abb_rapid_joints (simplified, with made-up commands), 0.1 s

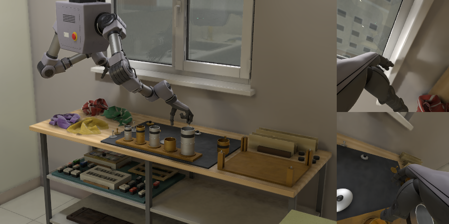R joints -46 48 115 -2 -40 65, 285 -464 162, 0 0 -100, 94 -34 -1, 77, tips 14 1 124, 25 93 125, 5 92 125, -11 40 66, -27 37 59. L joints -22 24 139 155 72 -163, 380 337 285, 21 55 -81, -94 -10 -31, 96, tips 15 12 123, 26 -105 124, 5 -106 125, -16 -106 122, -40 -102 103. Torso joints 646. Base. Camera -1422 -2331 970, 63 72 -28, 76 -65 1
T_ROB_R: MoveAbsJ [-45.8,48.0,114.9,-1.9,-39.8,65.1], v10, fine, tool0;
T_ROB_R: g_MoveTo 76.8;
T_ROB_R: Set_thumb [14.4,0.7,124.2];
T_ROB_R: Set_index [24.7,92.7,125.3];
T_ROB_R: Set_middle [5.0,92.4,124.8];
T_ROB_R: Set_ring [-11.3,39.8,66.2];
T_ROB_R: Set_little [-27.0,37.1,59.1];
T_ROB_L: MoveAbsJ [-21.9,23.9,138.8,155.2,72.1,-163.2], v10, fine, tool0;
T_ROB_L: g_MoveTo 96.0;
T_ROB_L: Set_thumb [15.0,12.0,123.1];
T_ROB_L: Set_index [25.9,-105.4,124.4];
T_ROB_L: Set_middle [5.0,-106.2,125.3];
T_ROB_L: Set_ring [-16.1,-106.3,121.7];
T_ROB_L: Set_little [-39.7,-102.0,103.2];
Set_torso [646.0];
Set_base [0.0,0.0,0.0];

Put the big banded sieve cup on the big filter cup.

T_ROB_R: MoveAbsJ [-39.0,50.6,107.4,5.5,-38.1,62.1], v400, fine, tool0;
T_ROB_R: Set_thumb [14.6,0.7,124.3];
T_ROB_R: Set_index [24.8,93.0,125.3];
T_ROB_R: Set_middle [5.0,92.0,124.8];
T_ROB_R: Set_ring [-11.3,39.8,66.3];
T_ROB_R: Set_little [-27.2,37.1,59.2];
T_ROB_L: MoveAbsJ [-21.9,24.0,138.8,155.2,72.2,-163.2], v10, fine, tool0;
Set_base [0.1,-0.1,0.0];
